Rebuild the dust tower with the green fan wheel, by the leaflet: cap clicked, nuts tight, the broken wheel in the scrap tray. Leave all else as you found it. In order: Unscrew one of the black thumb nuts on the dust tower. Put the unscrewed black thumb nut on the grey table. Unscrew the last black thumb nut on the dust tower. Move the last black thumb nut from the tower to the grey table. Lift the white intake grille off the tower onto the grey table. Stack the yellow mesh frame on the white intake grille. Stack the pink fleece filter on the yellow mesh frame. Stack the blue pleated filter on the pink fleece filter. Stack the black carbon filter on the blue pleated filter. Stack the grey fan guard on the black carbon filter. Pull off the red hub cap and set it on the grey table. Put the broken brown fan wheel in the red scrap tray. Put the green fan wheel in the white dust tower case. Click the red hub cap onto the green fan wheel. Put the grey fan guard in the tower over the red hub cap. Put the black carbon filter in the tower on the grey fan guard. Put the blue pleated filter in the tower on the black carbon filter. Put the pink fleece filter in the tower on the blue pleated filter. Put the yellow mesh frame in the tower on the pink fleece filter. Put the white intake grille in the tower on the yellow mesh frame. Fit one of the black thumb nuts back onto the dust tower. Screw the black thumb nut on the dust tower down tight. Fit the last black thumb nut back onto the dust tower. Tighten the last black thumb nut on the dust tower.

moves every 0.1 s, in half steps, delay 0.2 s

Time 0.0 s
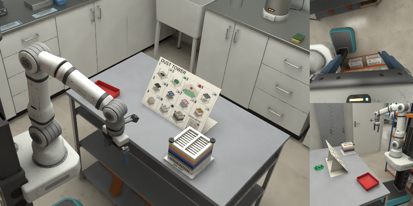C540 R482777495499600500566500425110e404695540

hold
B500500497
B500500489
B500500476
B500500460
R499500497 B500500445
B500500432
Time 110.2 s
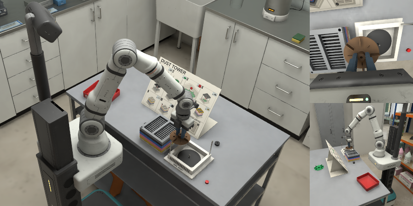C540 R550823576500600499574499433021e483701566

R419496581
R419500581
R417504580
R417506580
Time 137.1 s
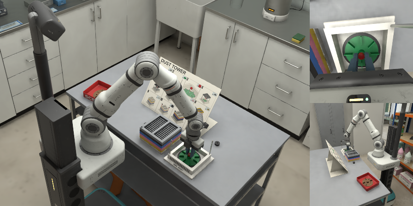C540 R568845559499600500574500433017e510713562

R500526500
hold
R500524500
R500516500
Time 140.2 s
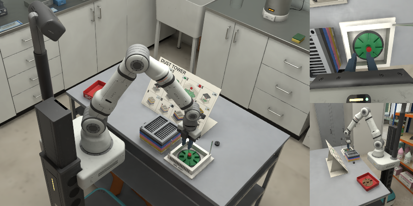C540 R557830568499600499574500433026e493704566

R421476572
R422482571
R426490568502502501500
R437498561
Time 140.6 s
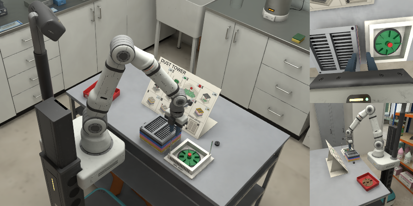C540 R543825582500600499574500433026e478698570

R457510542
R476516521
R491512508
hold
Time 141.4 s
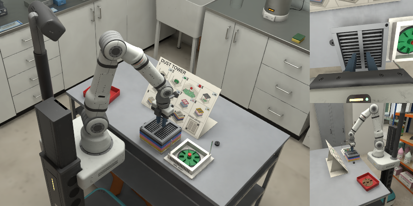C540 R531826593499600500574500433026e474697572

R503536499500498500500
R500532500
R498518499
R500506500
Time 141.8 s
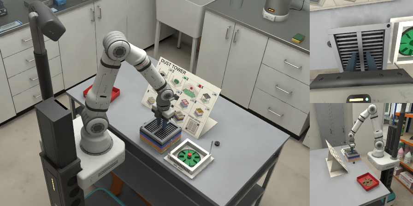C540 R531832593499600500574500433026e480699574

R500500500
R500500500500500500482
hold
hold
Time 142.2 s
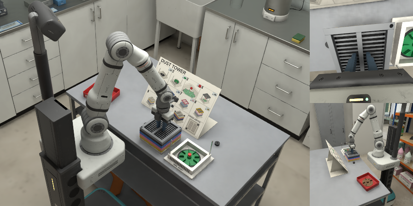C540 R531834593499600500574500433020e480699574

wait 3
R500498500500500500496
R500496500
R500488500
R501466498
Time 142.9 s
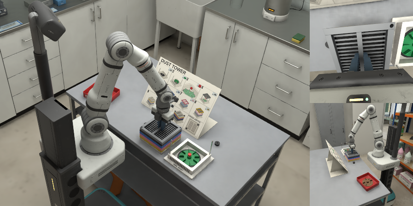C540 R531834593499600500574500433012e480699574

R506442494
R516420484
R529412473
R547422455
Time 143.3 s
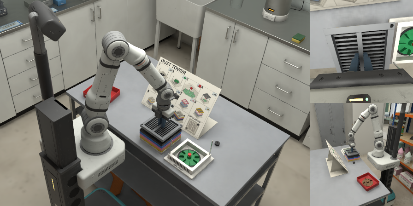C540 R532825592499600500574500433011e472697571

R562440441
R574462432
R578482429
R579498428
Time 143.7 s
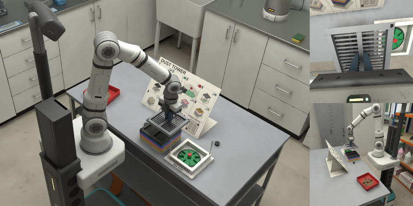C540 R545809580499600500574501433011e471697567

R579508428
R575516430
R566522439
R546524457
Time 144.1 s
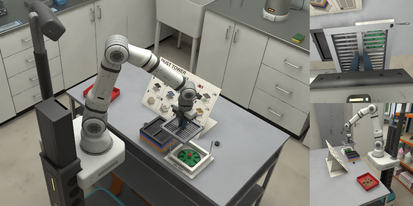C540 R561810565499600500574501433011e484700564

R525522477
R509512492
hold
R500500500
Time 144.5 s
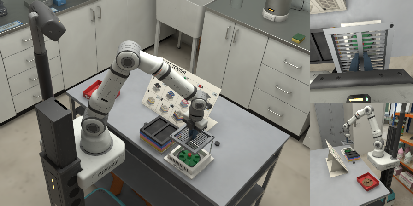C540 R568815559499600500574501433011e492703562

hold
hold
R499502502
R499506502
R500508500
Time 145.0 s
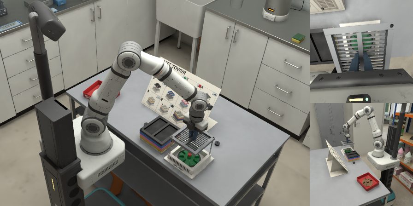C540 R568815559499600500574501433011e492703562

R500508500
R500508500
R500510500
R500510500
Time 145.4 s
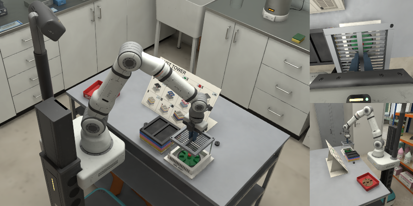C540 R568817559499600500574501433011e493703562

R500508500
R500508500
R500508500
R500510500
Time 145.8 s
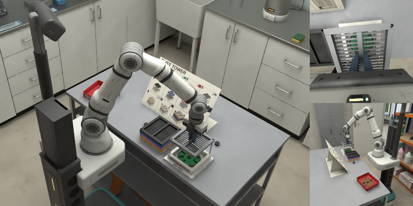C540 R568819559499600500574501433011e494704562

R500508500
hold
R500500500
hold
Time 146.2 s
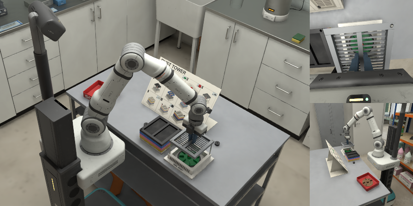C540 R568821559499600500574501433011e495704562

hold
R500514500
R500530500
R500548500
R500558500
R500564500
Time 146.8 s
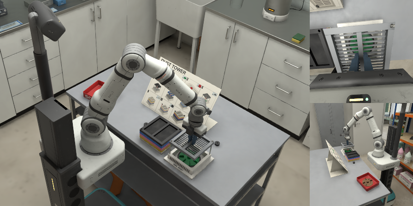C540 R568826559499600500574501433011e498706562

R500564500
R500552500
R500538500500500500515
R500520500
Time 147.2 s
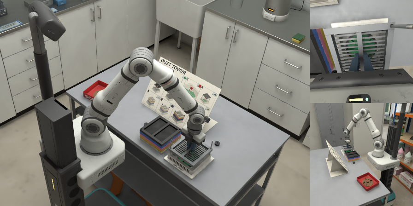C540 R568839559499600500574501433011e506711562

hold
hold
R498496499
R500486500
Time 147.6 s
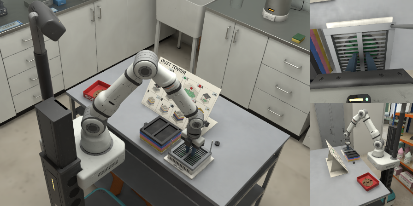C540 R568842559499600500574501433026e508712562

R496474502
R485468514
R470468529
R450472547
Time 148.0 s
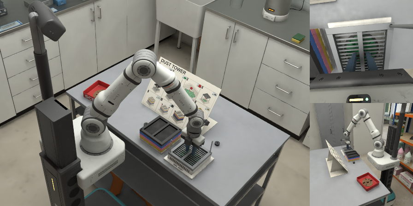C540 R567838560499600500574501433026e504710562

R432476562
R425480570
R424482572
R422486571
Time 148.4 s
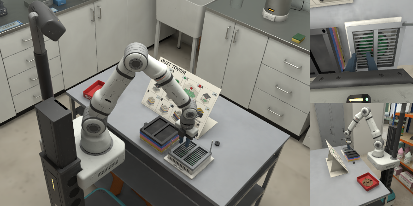C540 R554832572499600500574500433026e493703567

R423488569
R430490566
R438494559
R454500543
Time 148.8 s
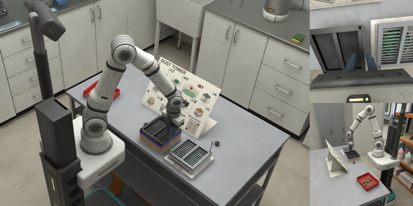C540 R538830586500600499574500433026e481699572

R472506525
R489506512
hold
hold
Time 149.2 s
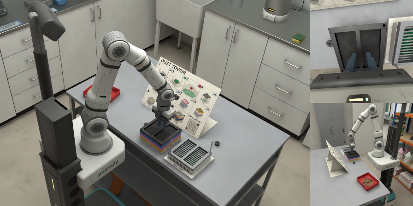C540 R531830593499600500574500433026e477698573

hold
R500514500
R500528500
R500534500
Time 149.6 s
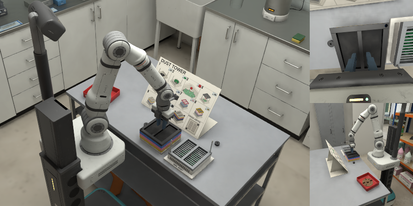C540 R531831593499600500574500433026e478699574

R500532500
R500520500
hold
hold
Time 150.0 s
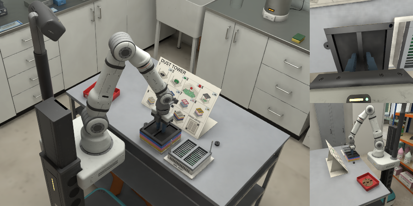C540 R531838593499600500574501433026e484701576

R500498500501500498482
hold
hold
hold
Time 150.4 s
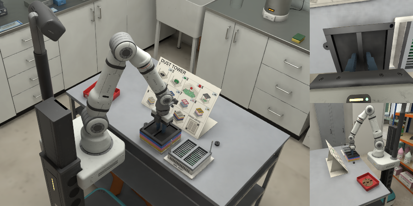C540 R531837593500600500574500433019e484701575

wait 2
R500498500500500500496
R500496500
R500488500
R501464498
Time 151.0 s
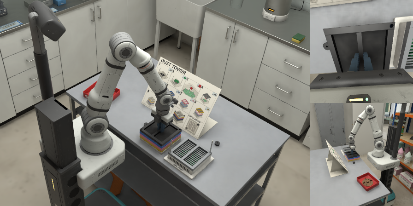C540 R531837593500600500574500433011e483700575

R503436495
R511412488
R522402478
R540406463
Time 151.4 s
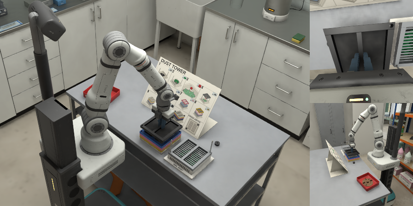C540 R532825592500600500574500433011e473697571

R556422447
R570448434
R580472426
R583494423
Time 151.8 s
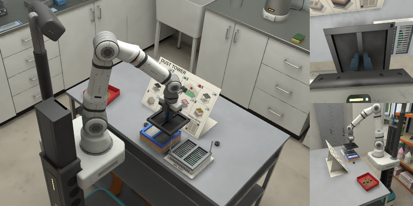C540 R545808580499600501574501433011e469696567

R583508423
R580520426
R571528433
R550530453
